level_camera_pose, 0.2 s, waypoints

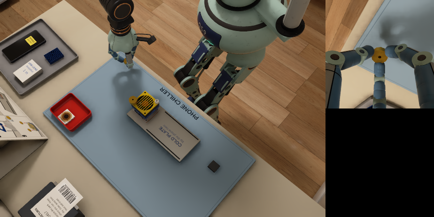R -127 830 614, 0 100 0, -62 0 -79, 19, tips 0 -18 146, 15 9 146, -15 8 146. Base. Camera 888, -1 89 46, 100 1 0
R468708403500600500438500421019t500500500i500500500m500500500 B500500500

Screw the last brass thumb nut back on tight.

R471701399500600500471500404004t500506497i491495496m509495496
